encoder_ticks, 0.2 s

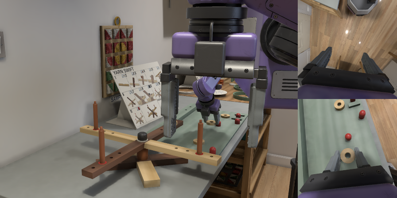R joints 64 104 60 133 -113 -97 13, 163 -497 56, -24 -52 -82, -91 41 0, 45. L joints 116 120 92 127 24 159 -164, 260 500 354, 0 0 -100, -98 21 0, 94. Torso joints 824. Base. Camera 295 887 490, 11 -96 -24, -99 -11 0
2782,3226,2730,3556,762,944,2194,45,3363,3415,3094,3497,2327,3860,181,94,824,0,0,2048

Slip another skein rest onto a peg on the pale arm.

2835,3179,2804,3627,940,747,2287,35,3363,3414,3093,3496,2327,3860,182,94,824,0,0,2048
